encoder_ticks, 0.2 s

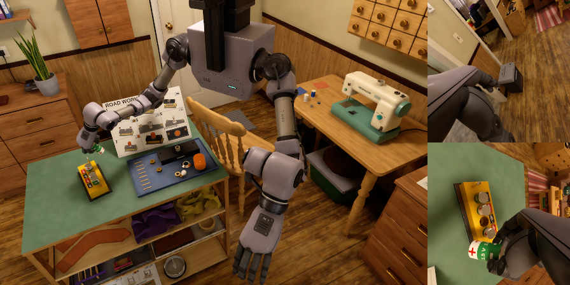R joints 3 34 105 12 -92 -10, 416 -520 174, -35 -46 -81, 92 1 -40, 26, tips 15 25 124, 22 66 126, 5 67 125, -12 43 56, -28 40 50. L joints 41 28 99 29 -102 4, 592 424 394, 0 0 -100, -100 0 0, 96, tips 15 12 123, 26 -105 124, 5 -106 125, -16 -106 122, -40 -102 103. Torso joints 659. Base. Camera 917 576 1050, -61 -46 -65, -56 82 -5
2085,2434,3243,2183,1000,1937,26,15,25,124,22,66,126,5,67,125,-12,43,56,-28,40,50,2510,2370,3177,2377,891,2099,96,15,12,123,26,-105,124,5,-106,125,-16,-106,122,-40,-102,103,659,0,0,2048

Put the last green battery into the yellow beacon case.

2090,2371,3216,2031,1076,1934,12,17,46,118,21,54,122,5,58,122,-12,42,56,-27,40,51,2510,2371,3177,2378,891,2099,96,15,12,123,26,-105,124,5,-106,125,-16,-106,122,-40,-102,103,659,0,0,2048
